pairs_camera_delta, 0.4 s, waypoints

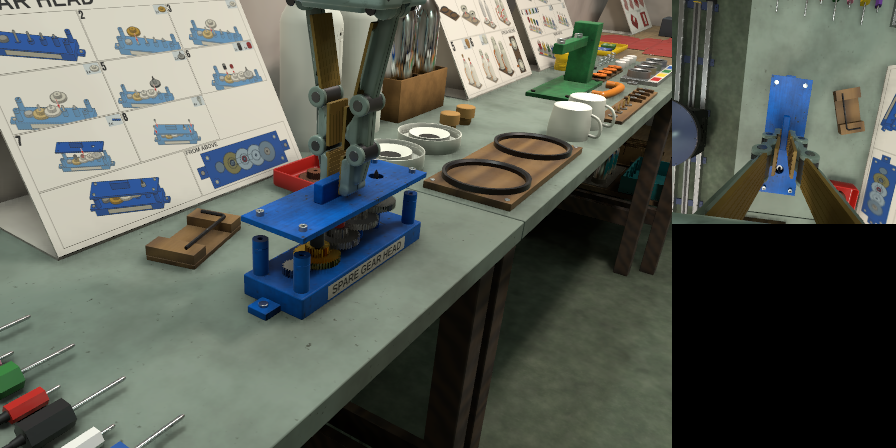R 7 -58 635, -4 91 42, -81 -28 52, 11. Base. Camera 331, 4 -91 -42

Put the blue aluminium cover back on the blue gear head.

position x=-1 y=+14 z=+7 rotation rx=+0.0 ry=-0.1 rz=+0.2 grip=-11 | base forward=+0 left=+0 turn_left=+0.0
